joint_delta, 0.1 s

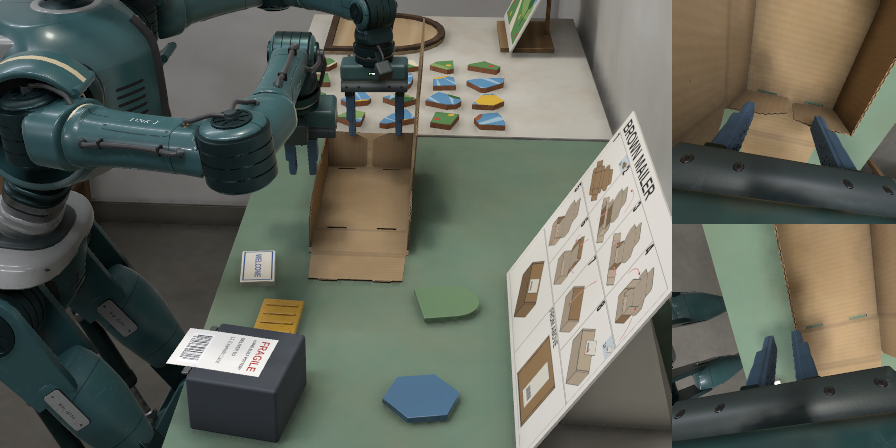R joints 95 26 -87 114 96 -76 -2, 364 12 109, 1 28 -96, 100 2 1, 19. L joints 89 51 -85 103 90 -94 -37, 462 230 82, 2 0 -100, -100 -2 -2, 68. Torso joints 340. Base. Camera 564 -1488 814, -9 88 -47, 100 9 -1

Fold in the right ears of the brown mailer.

R484576468553482517473481 L493494495486505502489501 T495 B500500500
